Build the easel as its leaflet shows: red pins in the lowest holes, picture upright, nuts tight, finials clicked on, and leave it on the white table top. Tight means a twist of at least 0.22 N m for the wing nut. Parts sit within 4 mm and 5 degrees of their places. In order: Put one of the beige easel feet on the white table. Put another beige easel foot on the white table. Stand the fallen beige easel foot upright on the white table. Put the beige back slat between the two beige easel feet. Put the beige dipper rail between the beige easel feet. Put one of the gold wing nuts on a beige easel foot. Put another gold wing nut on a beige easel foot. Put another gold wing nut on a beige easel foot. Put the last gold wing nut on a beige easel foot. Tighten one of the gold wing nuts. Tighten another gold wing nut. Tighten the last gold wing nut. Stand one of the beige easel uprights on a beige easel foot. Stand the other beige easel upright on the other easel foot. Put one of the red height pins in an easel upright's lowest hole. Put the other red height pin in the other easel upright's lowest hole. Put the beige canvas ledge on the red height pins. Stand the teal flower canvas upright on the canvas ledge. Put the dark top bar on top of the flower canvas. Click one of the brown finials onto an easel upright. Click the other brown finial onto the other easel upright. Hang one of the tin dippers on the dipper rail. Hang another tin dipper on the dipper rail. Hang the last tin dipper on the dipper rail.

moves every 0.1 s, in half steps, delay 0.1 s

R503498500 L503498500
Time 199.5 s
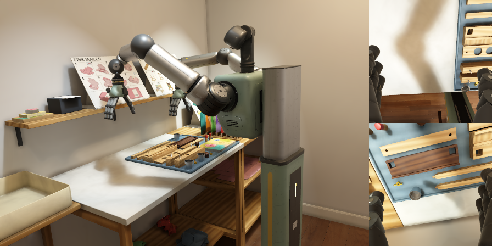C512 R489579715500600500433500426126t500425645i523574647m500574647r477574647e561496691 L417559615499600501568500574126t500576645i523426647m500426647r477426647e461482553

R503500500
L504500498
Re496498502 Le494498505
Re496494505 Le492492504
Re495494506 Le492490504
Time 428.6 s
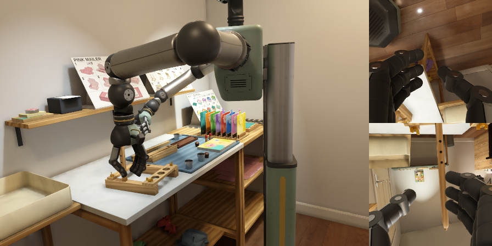C512 R434581604469545416593499464040t500471645i523528647m500528647r477528647e523510692 L454576460499600501419500442018t500519645i523482647m500483646r477482647e510488416

R513536611541510486500
R511536611541510486500
R512536610541510486500
R513536608541512486500e493468502
R512536610543512487500e493474500
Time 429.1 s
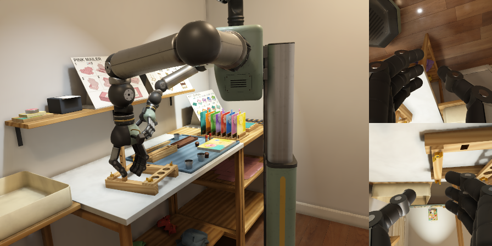C512 R437591632469574440590502456040t500471645i523528647m500528647r477528647e526504694 L454576460499600501419500442018t500519645i523482647m500483646r477482647e510488416

R510536608543512487500e488486496
R513538608543512487500e482492494
R510538608543512487500e480492490
R511540607541512489500e471496488
R511538604541512489500
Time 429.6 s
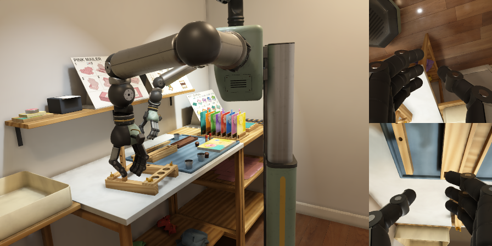C512 R440604666475595480585511448040t500471645i523528647m500528647r477528647e523499693 L454576460499600501419500442018t500519645i523482647m500483646r477482647e511489416

R510540598538512489500
R507542576530510493500
R504548554522508494500
R500542533512504497500
R499532514506502499500
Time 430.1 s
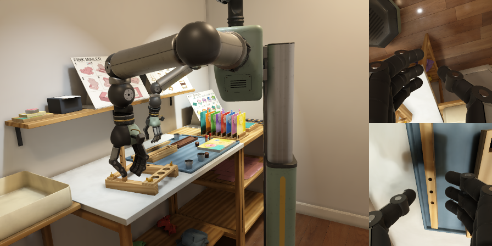C512 R442616689482598509581520445040t500471645i523528647m500528647r477528647e516503689 L454576460499600501419500442018t500519645i523482647m500483646r477482647e511489416

R501520506
R503508500502500501500
hold
hold
hold
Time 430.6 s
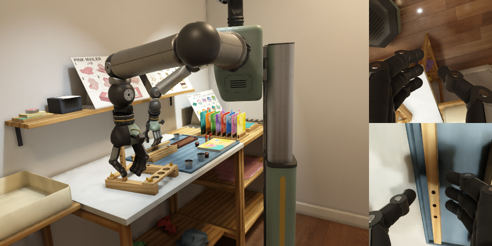C512 R441620690482598511581521445040t500471645i523528647m500528647r477528647e515504688 L454576460499600501419500442018t500519645i523482647m500483646r477482647e511489416

hold
R501498498
hold
R501498498
R501498498
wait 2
R500512500t500502500i500497500m500497500r500498500
R499526502t500505500i500494500m500494500r500495500
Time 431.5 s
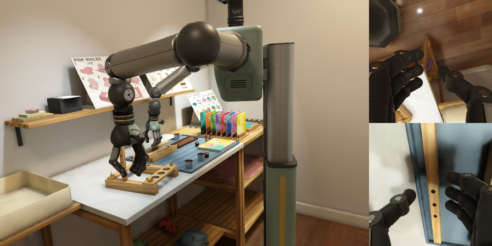C512 R441620690482598511581521445040t500471645i523528647m500528647r477528647e514505688 L454576460499600501419500442018t500519645i523482647m500483646r477482647e511489416

R499532502r500495500
R500530500t500505500i500495500m500495500r500495500
R502524501t500503499i500498499m500497499r500498499
R502516501500500500500t500511497i500494498m500493498r500494498
R501508498t500500501i500499500m500499500r500499500
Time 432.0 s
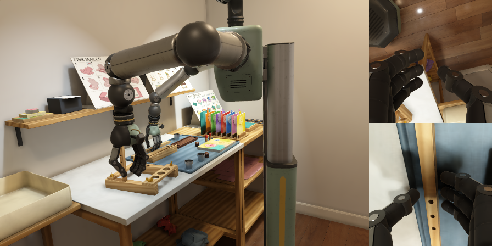C512 R441627690482598511581521445028t500476645i523522647m500521647r477522647e512509686 L454576460499600501419500442018t500519645i523482647m500483646r477482647e511489416

Rt500505499i500497500m500497499r500497500
Rt500497502i500502501m500503501r500501501
Rt500498501
Rt500500501i500499501m500500501r500500501
Rt500504500i500495500m500495500r500496500
Rt500505500r500495500
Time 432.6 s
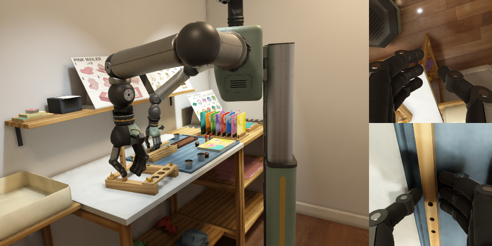C512 R440628690482598511581521445023t500479645i523520647m500520647r477520647e511510685 L454576460499600501419500442018t500519645i523482647m500483646r477482647e511489416

Rt500505500i500494500m500494500r500495500
Rt500501500i500495500m500495500r500495500
Rt500501500i500499500m500499500r500499500
Rt500510496i500496498m500496498r500496498
Rt500520491i500492496m500492496r500493496
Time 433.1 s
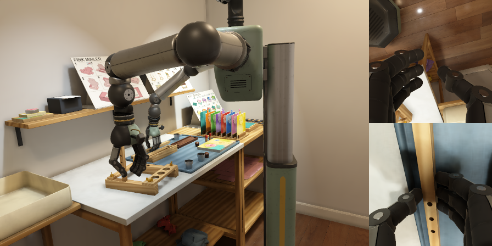C512 R440628690482598511581521445017t500481646i523515647m500515647r477515647e511510685 L454576460499600501419500442018t500519645i523482647m500483646r477482647e511489416

Rt500525488i500489495m500488495r500489495
Rt500522489i500488495
R503494500t500521490m500487495r500488496
R504474498
R506450499
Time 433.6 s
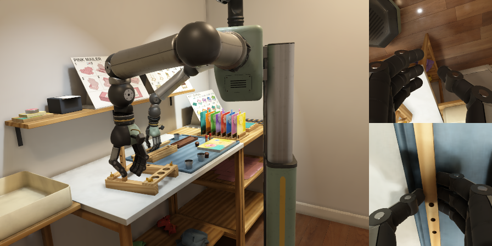C512 R441628690483598511581521445013t500485644i523515646m500515647r477515646e512508686 L454576460499600501419500442018t500519645i523482647m500483646r477482647e511489416

R504430498
R505416496e515454517
R506408495e518450516
R509414492497504500500e519456515
R508432476483522502500e517476513
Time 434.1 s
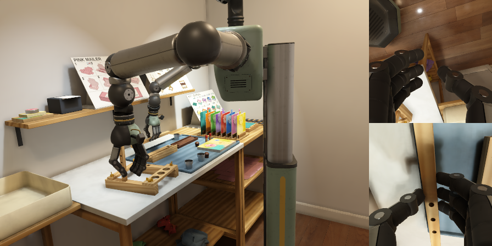C512 R442609689482598511581521445013t500485644i523515646m500515647r477515646e517499691 L454576460499600501419500442018t500519645i523482647m500483646r477482647e511488416

R508450460468540503500
R506466452459550504500
R509474449458552506500
R510478447456554504500
R510476447456554502500
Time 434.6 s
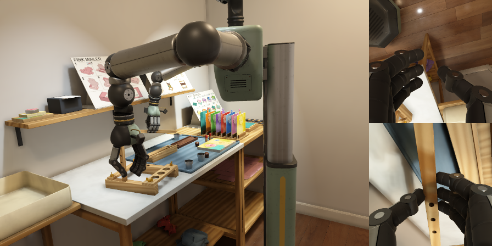C512 R444596677478597488551500414013t500485644i523515646m500515647r477515646e529497696 L454576460499600501419500442018t500519645i523482647m500483646r477482647e511489416

R508476446456552499500
R508476446454550495500
R508476446452548491500
R507476448451546485500t500520491i500487495r500487495
R507476448451546482500
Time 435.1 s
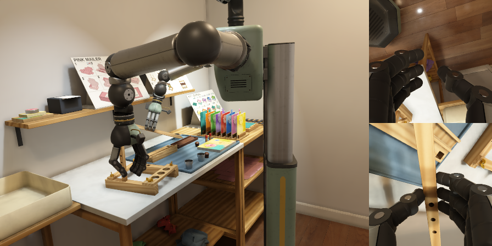C512 R445590661470587460505459409013t500485644i523515646m500515647r477515646e538500699 L454576460499600501419500442018t500519645i523482647m500483646r477482647e510489416

R507478448451546482500
R508478446450544480500
R510476444448540476500
R507476448448536473500e510508500
R506476446449532468500
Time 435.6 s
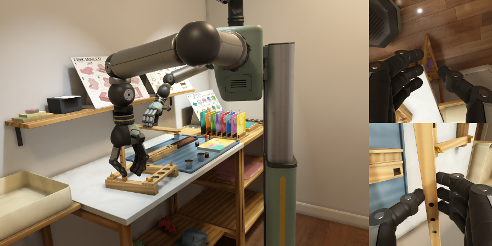C512 R447583646465568436461427444013t500485644i523515646m500515647r477515646e544503700 L454576460499600501419500442018t500519645i523482647m500483646r477482647e510488417

R506476446448530466500
R507478448448528466500
R508478446447526464500
R510478444446524462500
R508478446448520460500
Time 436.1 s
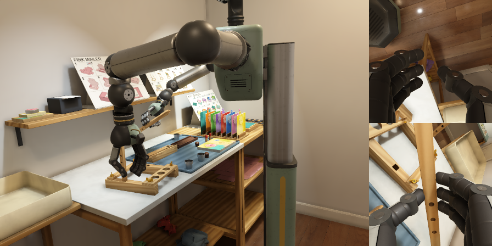C512 R448577631465544417427432495012t500484644i523514646m500514647r477515646e545508699 L454576460499600501419500442018t500519645i523482647m500483646r477482647e510488417

R506478446449514458500
R506478446448510456500
R506478446448506456500
R506484446450506457500
R504496445455506460500e486548482
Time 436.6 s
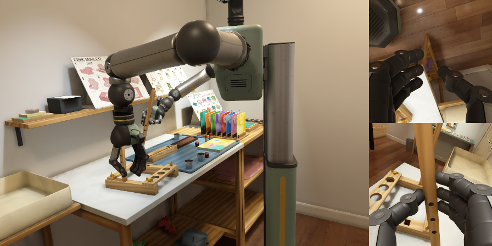C512 R449571617467518407409468526012t500484644i523514646m500514647r477515646e544516697 L454576460499600501419500442018t500519645i523482647m500483646r477482647e510488417

R500520450466504469500
R496538456477502480500
R495538471489502492500
R497528485497502498500
R499514494
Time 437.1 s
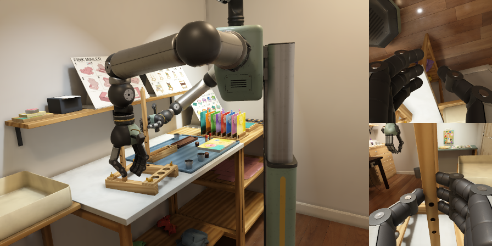C512 R448577605467500406406500533012t500484644i523514646m500514647r477515646e539530690 L454576460499600501419500442018t500519645i523482647m500483646r477482647e510488417

R503504500
hold
hold
hold
R503504500500506500500t500519492
R506508499498512499500
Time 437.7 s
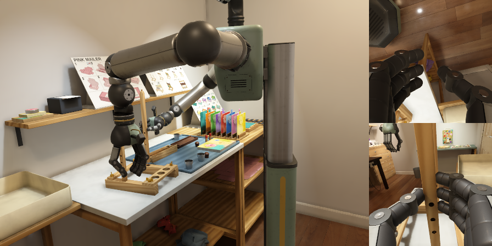C512 R448578604466500406406500534012t500484644i523514646m500514647r477515646e539531690 L454576460499600501419500442018t500519645i523482647m500483646r477482647e510488417

R507508500497512500500
R507508500499508502500
R504510501500504500500
R502510501500504500500
R502510501500504500500
